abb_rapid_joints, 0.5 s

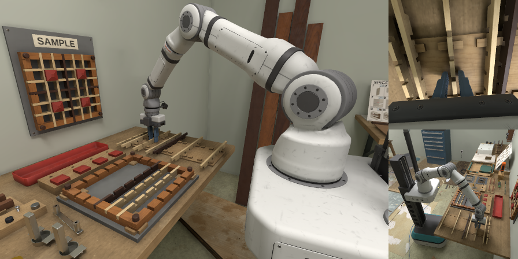R joints 27 58 76 0 45 71, 639 -299 18, 0 -1 -100, -99 14 0, 19. Torso joints 530. Base. Camera 163 481 361, 31 -90 -31, -94 -33 1
MoveAbsJ [27.2,58.0,76.4,-0.4,45.3,71.2], vmax, fine, tool0;
g_MoveTo 19.2;
Set_torso [529.8];
Set_base [0.0,0.0,0.0];

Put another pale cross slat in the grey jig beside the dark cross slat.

MoveAbsJ [27.2,57.7,76.5,-0.3,45.6,71.2], vmax, fine, tool0;
g_MoveTo 0.2;
